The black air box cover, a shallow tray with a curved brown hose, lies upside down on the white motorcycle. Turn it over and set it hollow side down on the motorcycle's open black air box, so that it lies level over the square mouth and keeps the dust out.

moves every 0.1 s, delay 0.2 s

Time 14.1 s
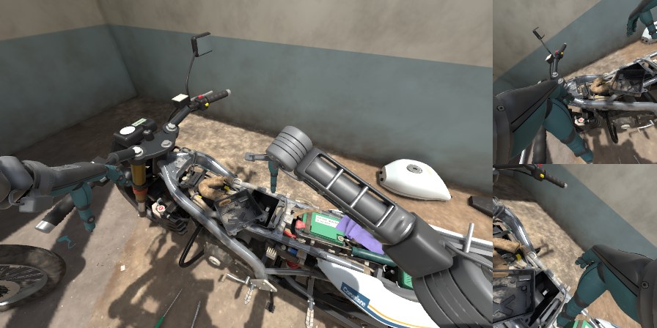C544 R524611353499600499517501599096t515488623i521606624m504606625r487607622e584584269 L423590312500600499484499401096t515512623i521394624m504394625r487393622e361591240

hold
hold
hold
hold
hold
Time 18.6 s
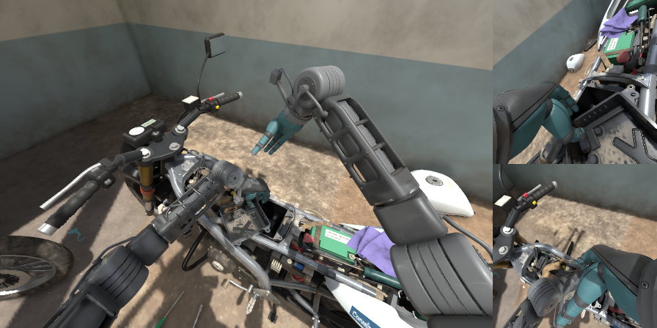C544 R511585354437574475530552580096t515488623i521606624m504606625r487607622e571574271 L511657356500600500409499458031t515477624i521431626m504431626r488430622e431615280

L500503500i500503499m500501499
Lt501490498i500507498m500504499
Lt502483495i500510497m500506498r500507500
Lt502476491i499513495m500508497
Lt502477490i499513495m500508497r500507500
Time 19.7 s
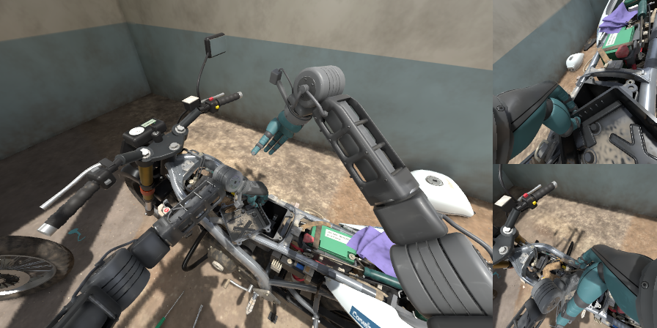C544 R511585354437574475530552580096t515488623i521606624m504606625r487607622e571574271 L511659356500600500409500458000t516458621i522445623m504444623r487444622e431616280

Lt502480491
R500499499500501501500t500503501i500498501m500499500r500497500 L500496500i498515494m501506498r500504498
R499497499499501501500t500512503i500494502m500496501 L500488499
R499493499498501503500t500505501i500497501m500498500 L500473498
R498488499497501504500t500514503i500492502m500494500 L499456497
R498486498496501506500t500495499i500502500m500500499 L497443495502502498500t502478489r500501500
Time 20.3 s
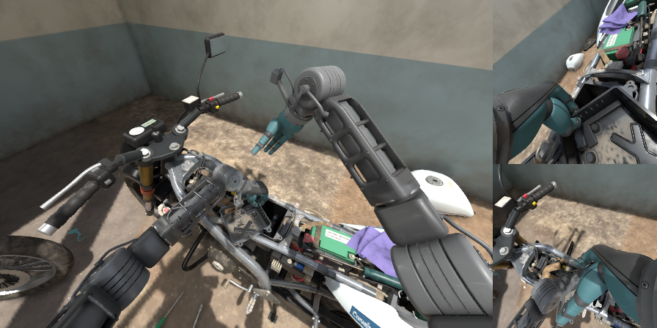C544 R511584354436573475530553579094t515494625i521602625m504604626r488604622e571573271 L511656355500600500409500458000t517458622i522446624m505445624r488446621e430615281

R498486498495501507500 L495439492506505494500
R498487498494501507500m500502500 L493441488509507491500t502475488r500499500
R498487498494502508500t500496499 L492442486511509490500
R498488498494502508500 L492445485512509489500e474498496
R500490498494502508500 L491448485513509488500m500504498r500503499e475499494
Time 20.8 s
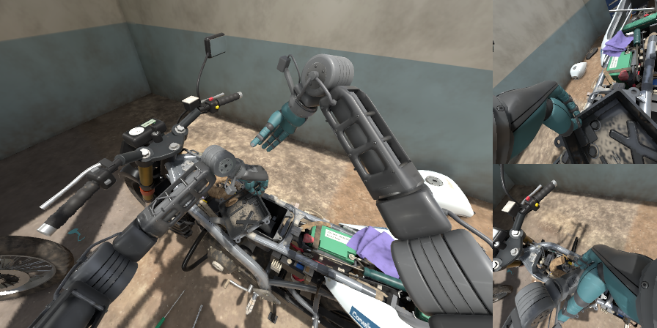C544 R509577352428563471525563574096t515492624i521601626m504603625r488604622e569570271 L510629352509599509407512465000t516460622i521446624m505446623r488446621e421611281

R499490498494501507500 L491452485513509488500e477502492
R499490498494502507500 L491454485514509488500
R499490499494502507500 L491457485513509488500
R499490499495502508500 L491457484513509487500
R499491499495501508500 L491459485513508487500
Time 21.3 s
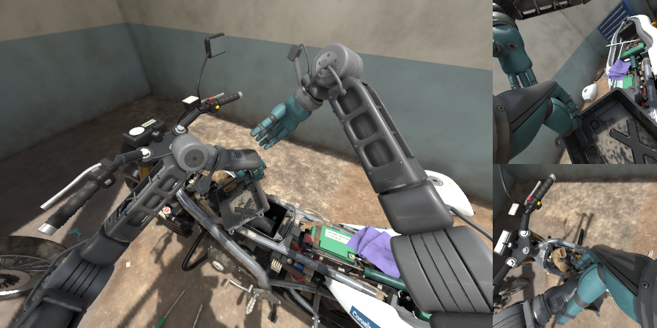C544 R509572351420550467519573566096t515491624i521602626m504603625r488604622e567568271 L506604345532590529408537486000t517460622i521446624m505446623r487448620e410612278

R499492498494502507500 L491460484514508487500
R499490498494502507500 L491461484514508487500
R499491498494502507500 L491461484514508487500
R499491499494501508500 L490461484514507487500
R499491498494501507500 L490461484514506487500
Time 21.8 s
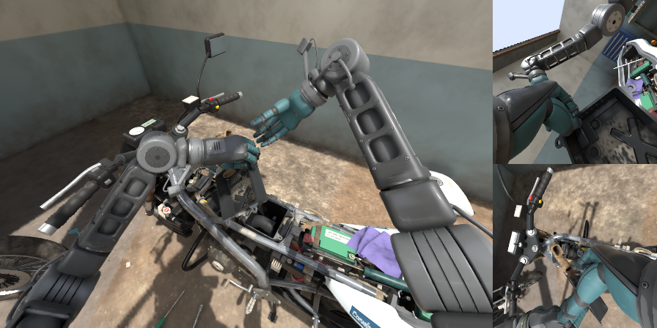C544 R508566350413536466511581558096t515491624i521602626m504603625r488604622e567566271 L503583338556572542419558510000t517460622i521446624m505446623r488448620e405616274

R498490498494501507500 L490461483515506488500
R498490498494502507500 L491461482515506488500
R498489498494502508500 L491460482515506488500
R499489498494502508500 L490459482515506487500
R499488498494502508500 L490458481515506488500
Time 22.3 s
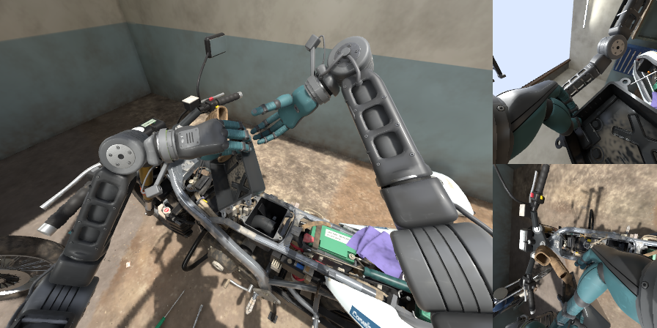C544 R507561349409521465501587549096t515491624i521602626m504603625r488604622e566566271 L499562329574545550435568534000t517459622i522445624m505447623r488449620e406620271

R498488498494502507500 L490458481514505489500
R498488498495501506500 L492462483512504490500i498517492m500502499r500501500
R498489498497501504500 L493470486510503493500
R499492498498500503500 L496480490506502496500t501477488i499520491m500504499
L498490495503501498500
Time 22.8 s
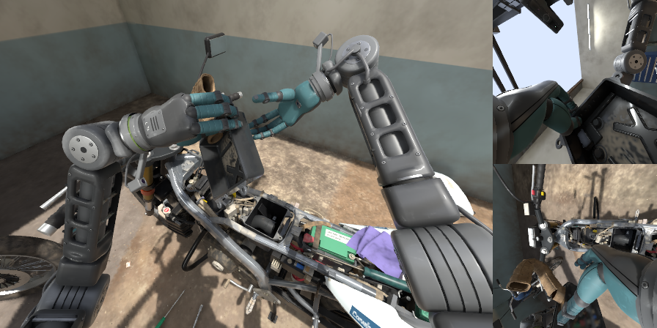C544 R506554348406506467491591540096t515491624i521602626m504603625r488604622e566565271 L494540320585516550453569556000t517458622i518444624m505447623r488450620e412620273

hold
Lt499477489i499522490m500501500r500501500
hold
R499501500
R492506497497499502500 L500500501504503499500
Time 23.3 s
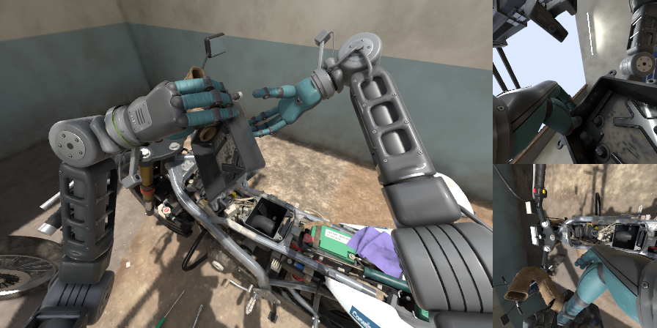C544 R506553348406504467490591539096t515491624i521602626m504603625r488604622e565565271 L493537319586513550455568558000t519458622i522445625m505448623r488450620e413620274

R484512493494497505500 L499501501508506498500
R479514492491494508500 L499501501512510498500
R478512491489492510500e487502501 L499502502513511497500
R473508490489492509500e488500501 L500501502512510497500
R471505488491494507500e492505501 L500501501509507498500e511498504
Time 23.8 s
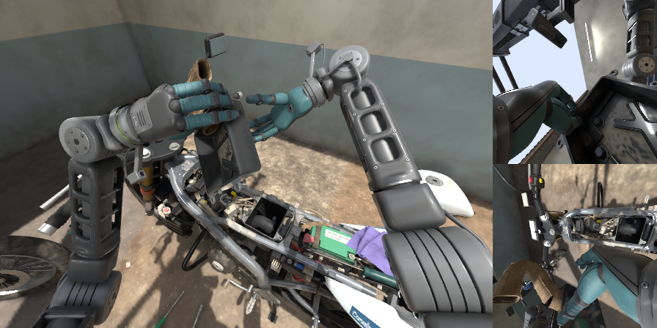C544 R500557345408494462481593530096t515491624i521602626m504603625r488604622e562568272 L493537319590506543463562570000t519458622i523445625m505448624r488451620e420621275

R470501486e498510500 Lt498477488r501501500
R475501486e506515500
R480495487e508509500
R486499491e507506500
R492500495
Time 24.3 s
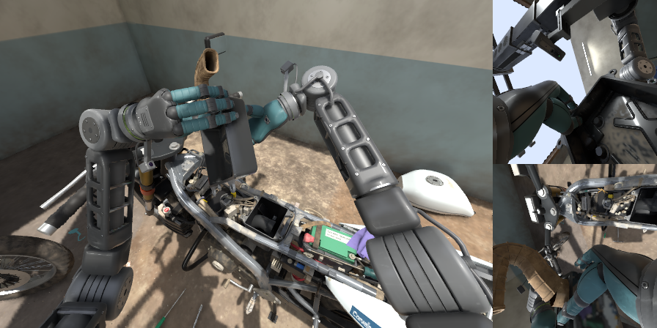C544 R486557339412482457471594519096t515491624i521602626m504603625r488604622e562573272 L493537319594499535471555578000t519458622i523444625m505448624r488451620e422620276

hold
L500499501501500500500t497478489
Rt500506501i500498500m500495500r500495500
hold
Rm500495500r500495500 L500500500
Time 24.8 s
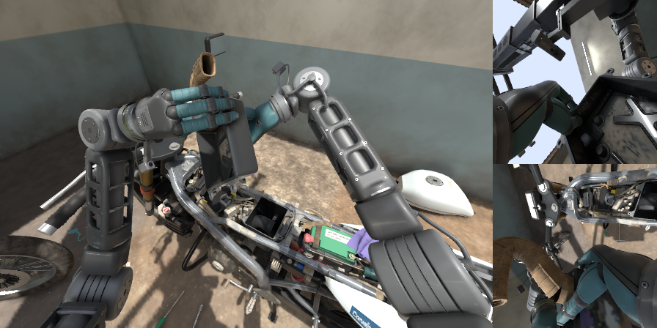C544 R483557337412482457471594519096t516490624i521602626m504603625r488604622e563573272 L493537319594499535471555578000t519457622i523444626m505448624r489452620e422620276

Rt499504500i500502499m500495500r500495500
Rt499504500m500495500r500495500
Ri500504498m500495500r500495500
Rt499504500i500509498m500495500r500499500 Lt496478489i497522489
Rt499504500m500495500
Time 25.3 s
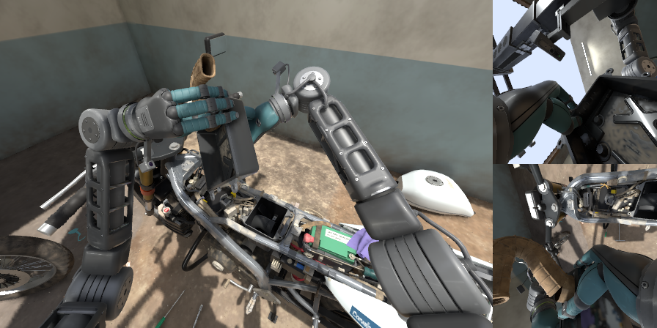C544 R483557337412482457472594519082t516498625i521595627m504595625r488596622e563573272 L493537319594499535471555578000t519457622i523444626m505448624r489452620e422620276

Rt499504500m500495500r500501500
Rt499504500m500495500
Rt499504500m499500500
Rm500501500
Rt499504500 Lt496479490i499523489m500501500
hold
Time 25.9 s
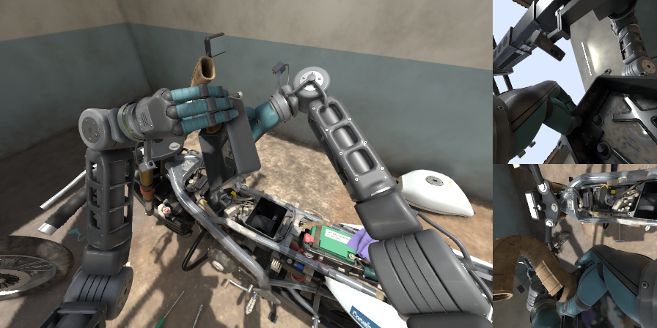C544 R483557337412482457472594519078t516503625i521602625m504589625r488596621e563573272 L493537319594499535471555578000t518457622i520444625m505448624r489452620e423620276

Rt500504500
hold
Rt499504500
Rt500505500i500498501m500498500r500499500 Lt495478489
Rt500518499i500491502m500494499r500497500
Rt501529496i500484503m500490499r500495501
Rt501530496i500485503m500489499r500495501
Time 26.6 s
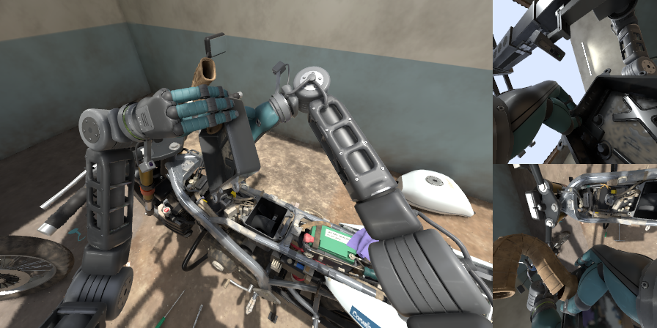C544 R483557337412482457472594519074t516506625i521601626m504590625r488596621e563573272 L493537319594499535471555578000t518458622i521444626m505448624r489452620e422620276

Rt501530495i500487501m500484499r500493501
Rm501484498r501494500
Rt502531494i499489500
Ri499494500
Ri499496500m500485498r500494500 Lt494479489i498523488m500499500
B504498500
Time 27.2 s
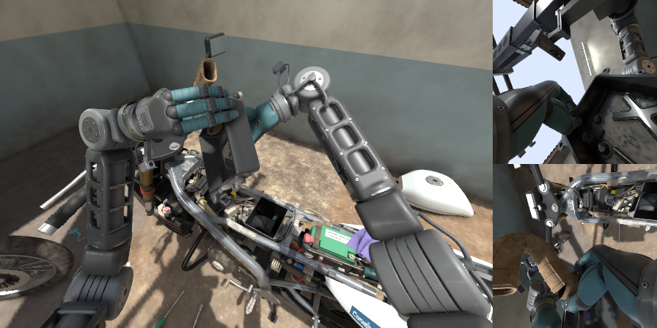C544 R483557337412482457471594519063t516511624i521587628m504590625r488595622e563573272 L493537319594499535471555578000t518458622i521444625m505449624r489452620e422620276

Lt495479490i498521490m500505497 B515494500
B530489500
B539485500
Lt493478489m500501500 B538485500
B527489500
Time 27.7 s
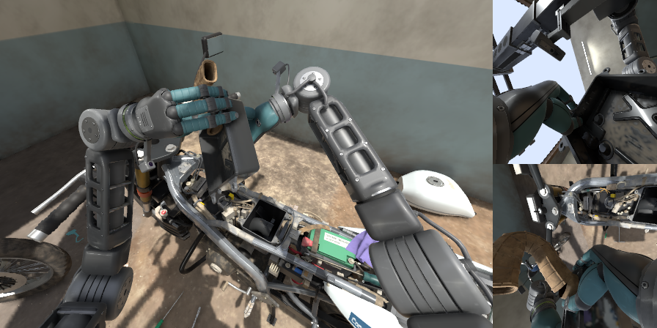C544 R483557337412482457471594520063t516511624i520588627m504590625r487595621e563574272 L493537319593499535471555578000t519459623i523445625m504450623r489452620e423620276

hold
hold
hold
hold
R501499502499500500500
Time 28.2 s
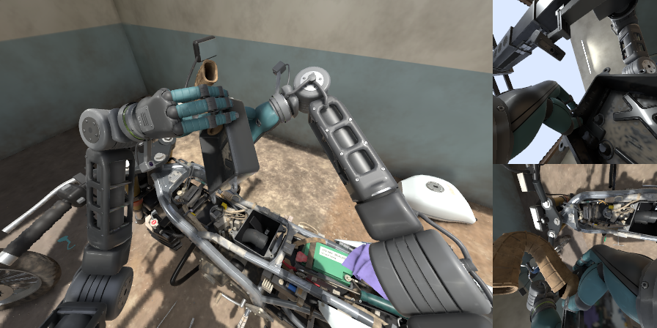C544 R483557337412482457471594520063t516511624i520588627m504590625r487595621e563573272 L493537319594499535471555578000t519459623i523445625m504450623r489452620e423620276

hold
hold
R500500500500500500500 L500500500500500500500t494481491i497519491m500500499
R500500500 L500500500t497492497i498508497m500500499
Rt501529494m501484498r501493501 Lt501501500i502499500m500499500r500499500
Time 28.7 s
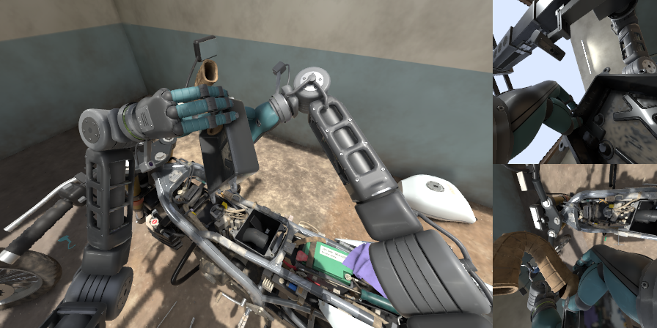C544 R483557337412482457471594520063t516512624i520588627m503590625r487595621e563574272 L493537319593499535471555578000t518459623i521445625m504450623r489452620e423620276

Lt503503500i507497500m500498500r500497500
Lt501504500i502495500m500496500r500495500
Rt499529495i500494501m501483498 Lt498513501i501487500m500488501r500486501
Lt496515501i499489500m500487502
Lt496512501i499493500m500488502
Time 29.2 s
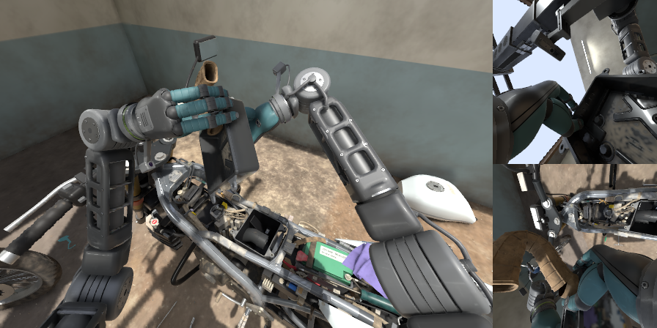C544 R483557337412482457471594520063t516512624i520590627m504591625r487595622e563574272 L493537319594499535471555578009t519465623i523438625m504444623r489446620e422620276

Lt497505500r499492501
Li499500500r499494501
R500499500 Lt499504500i499498500m500496500r499492500
R503501501 L493499498t499505501i499497500m500495500r500494500
R506504503 L484497494t499506501i500497500r500496500
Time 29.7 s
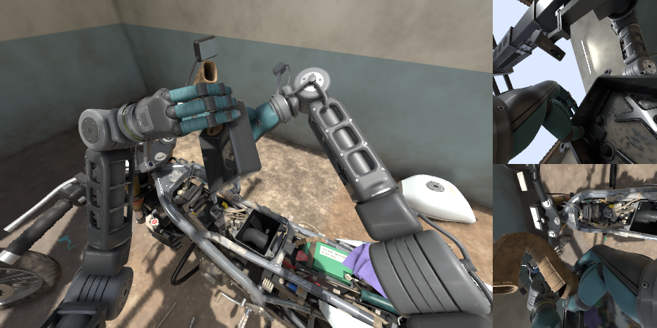C544 R483557337412482457471594520063t515512624i521590628m504590625r487595622e563574272 L493537319594499535471555578029t515476624i521431625m504432625r488431622e422620276

R510509505502501494500 L478496492t500502500
R512513506504501488500 L478496492t501499500
R512514506505501483500 L483497494t501498500
R511516506506502482500 L488497496t501502500i500496500m500496500r500496500
R510516504507502481500 L492498498t500515500i500484500m500484500r500484500
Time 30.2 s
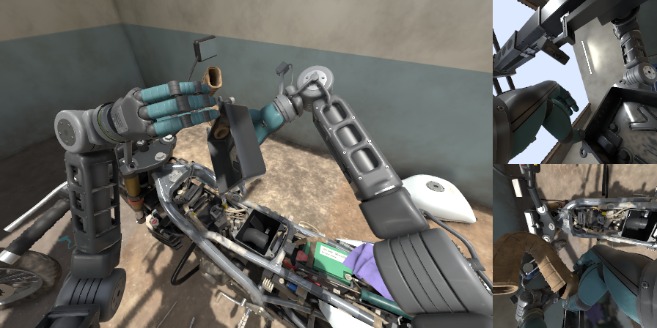C544 R488563339410495457484596524063t515512624i521590628m504591625r487595622e564571272 L484536315593499536471555578037t515480624i521428625m504428625r488428622e418621274

R510517504506501481500 L494498498t500527500i500473500m500477501r500478501
R508517504506501481500 L496498499t500528499i500471499m500473500r500477501
R507518504506501481500 L496498500t500520498m500480499r500483499
R507519504506500481500 L496498500r500489499
R507520504506500481500 L496499499r500492499
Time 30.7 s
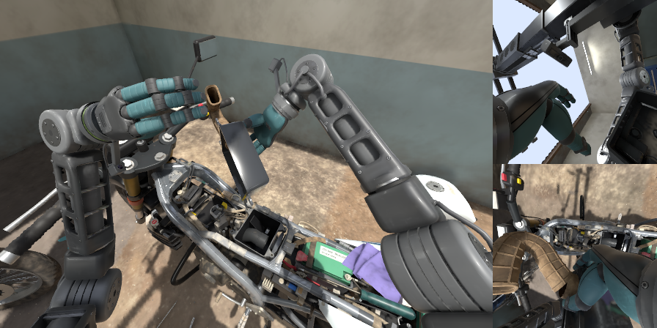C544 R493573341413529461515592535063t515512624i521590628m504591625r487595622e564565271 L481535315594499535471555578096t515510624i521396625m504398626r488401623e417621274

R507520504506500481500 L495498499m500499500
R507521503507500481500 L495498499r500498500
R507522503507499481500 L495498499
R506523504506499481500 L494499498
R506524504506498481500e493493499 L495499498
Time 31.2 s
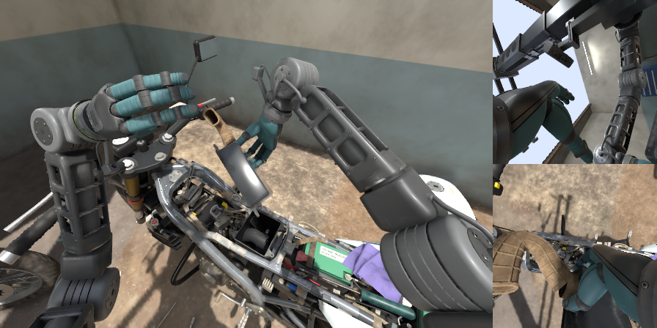C544 R497585343428560465543578545063t516512624i520590628m504591625r487595622e562562271 L479534314593499535471555578096t515513623i521394624m504394625r487393622e416620274

R505525503507498481500e496491499
R506526503507498481500e496490499
R506528504507498482500r501494500e495493499
R505529504507498482500
R505531503507497482500
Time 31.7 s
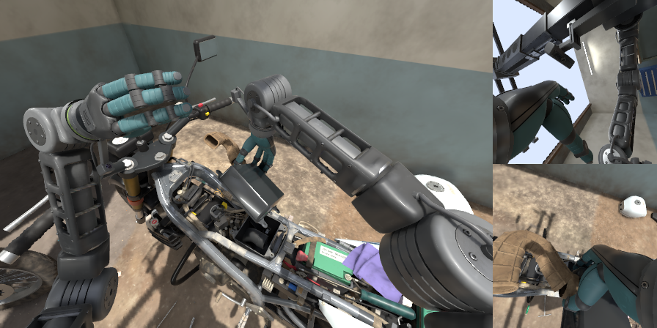C544 R500599345452583472564555555063t516512624i520590628m504591625r487595622e560559271 L478533314593499535471555578096t515513623i521394624m504394625r487393622e415620274

R505532503508497482500
R506535503508496483500
R506537503508496483500e495514502
R506539503509496483500e495522503
R505542503510495483500e497530502
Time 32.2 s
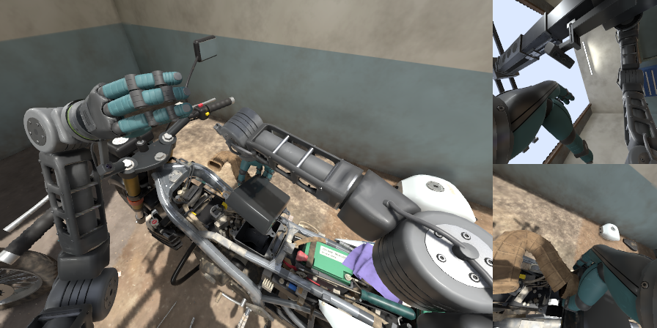C544 R505616347482597482572525564063t516512624i520590628m504591625r487595622e557562271 L478533314594499535471555578096t515513623i521394624m504394625r487393622e415620274

R505546503510495484500e497538501 Le500501500
R504546502509495486500e496537500
R504544502508496489500e497535498
R503536502506497493500e497527498
R502528501
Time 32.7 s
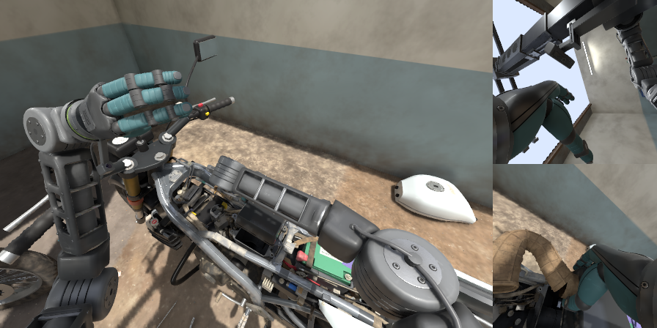C544 R508638349508600498569496572063t516512624i520590628m504590625r488595622e555579272 L478533314594499535471555578096t515513623i521394624m504394625r488393622e415620274

R501516501
R500506500
hold
R500499500t498529495i500493500r501493500
hold
hold
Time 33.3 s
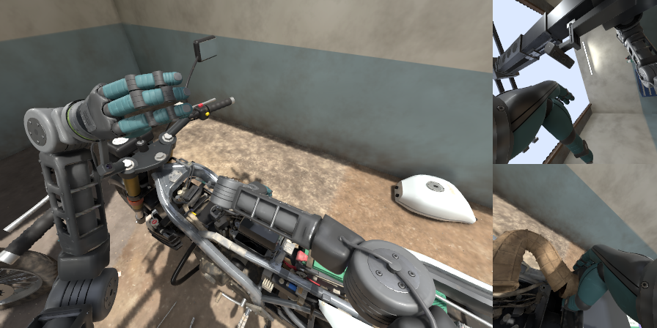C544 R509647349510599501568492572063t516512624i520588627m504590625r488595621e555584271 L478533314594499535471555578096t515513623i521394624m504394625r488393622e415620274

hold
hold
R500498500
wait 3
R495501501
R490504502499500499500
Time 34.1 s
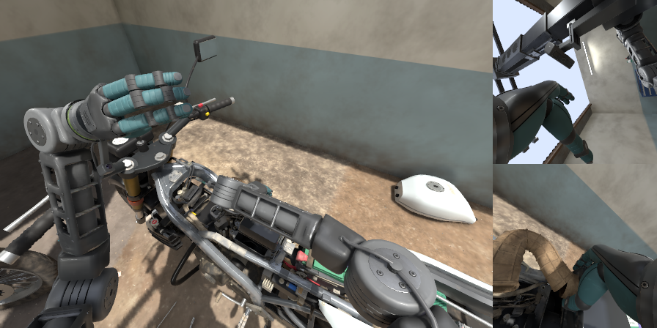C544 R509646349510599501569492572063t516512624i520588627m504590625r488595621e555584271 L478533314594499535471555578096t515513623i521394624m504394625r488393622e415620274

R487509502498499499500
R488513501498498499500
R492517501
R496518501499500499500e488513495
R498519500t497529495i500495501e490517495
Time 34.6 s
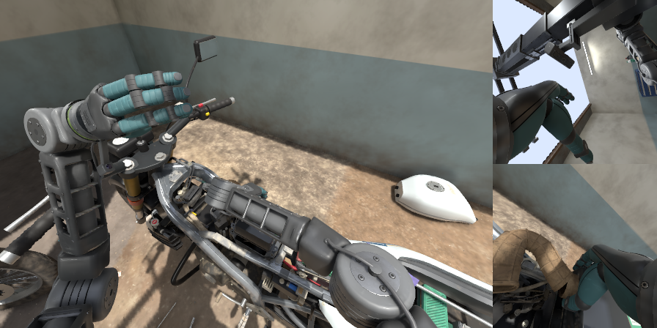C544 R504651350512599499567493574063t516512624i520588627m504590625r488595621e547587270 L478533314594499535471555578096t515513623i521394624m504394625r488393622e415620274

R499518500e493516495
R499515500
R500511501
R500507501
R500505500
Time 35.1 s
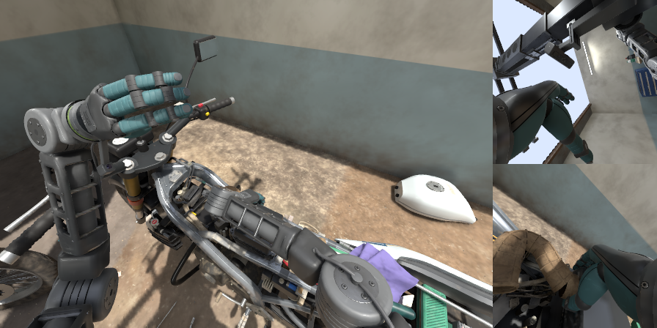C544 R503660350512599498567493573063t516511624i521589628m504590625r488595621e543593268 L478534314594499535471555578096t515513623i521394624m504394625r488393622e415620274

R499502500
hold
hold
R500500500
hold
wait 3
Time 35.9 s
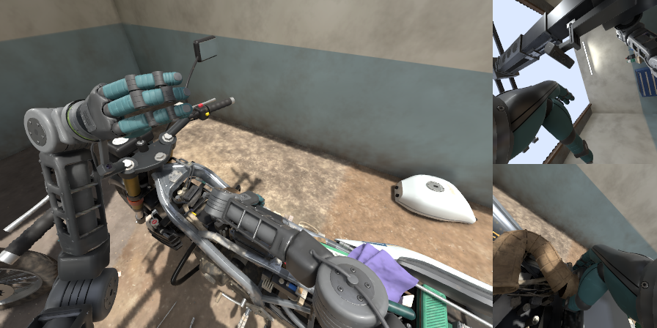C544 R503662350512599499568493573063t515512624i521589628m504590625r488595621e542594268 L478534314594499535471555578096t515513623i521394624m504394625r488393622e415620274

R500501499
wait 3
Rt499515498i500497500m501492499r500497500
Rt501500500i500499500m500499500r500499500
Rt500498500i500502500m500502500r500502500
Rt500496500i500504500m500504500r500504500
Rt499487500i500508499m500508500r500505500
R500500500t499485499i500512497m500506500r500505500
Ri500512497m500501500r500499500
Rt500497500r500497500
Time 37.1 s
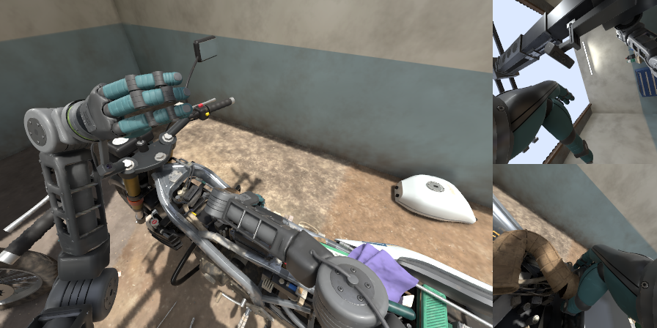C544 R503662350512599498568493573084t515499624i521598626m504598625r488600621e543594268 L478534314594499535471555578096t515513623i521394624m504394625r488393622e415620274

R500496500t500492499m500508500r500505500
R500489500r500506500
R500478500r500506500
R501466501r500503500
R501456501m500501500
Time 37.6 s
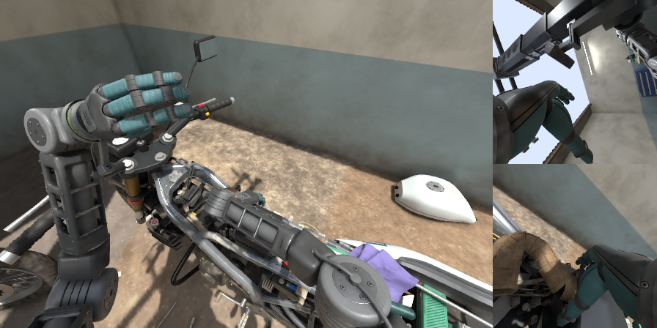C544 R503657350512599499567493573096t515488623i521606624m504605625r488605621e544592269 L478534314594499535471555578096t515513623i521394624m504394625r488393622e415620274

R500449501
R500448500
R500451500
R500460499
R500471500
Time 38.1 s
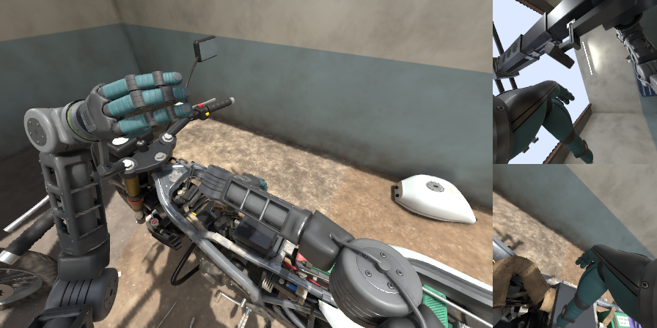C544 R503634350512599499567493574096t515487623i521606624m504606625r487607622e549580271 L478534314594499535471555578096t515513623i521394624m504394625r487393622e415620274

R500483500
hold
hold
hold
hold
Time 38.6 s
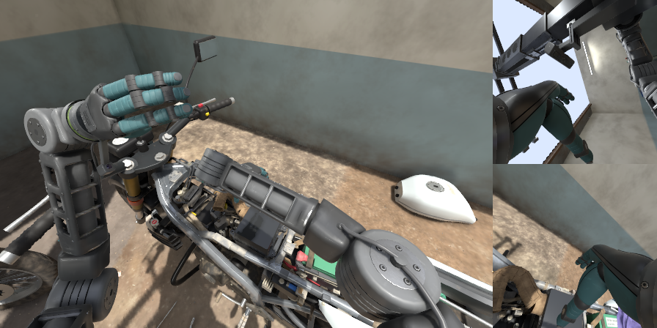C544 R503625350512599498567493573096t515487623i521606624m504606625r487607622e549575271 L478534314594499535471555578096t515513623i521394624m504394625r487393622e415620274

hold
hold
hold
hold
hold
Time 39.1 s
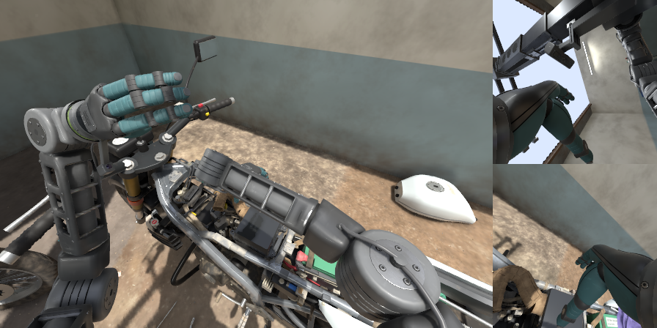C544 R503625350512599498567493573096t515487623i521606624m504606625r487607622e549575271 L478534314594499535471555578096t515513623i521394624m504394625r488393622e415620274

hold
hold
hold
hold
hold
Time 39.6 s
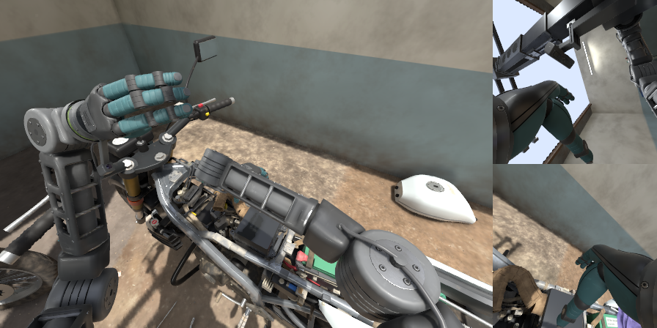C544 R503625350512599498567493573096t515487623i521606624m504606625r487607622e549575271 L478534314594499535471555578096t515513623i521394624m504394625r487393622e415620274

done
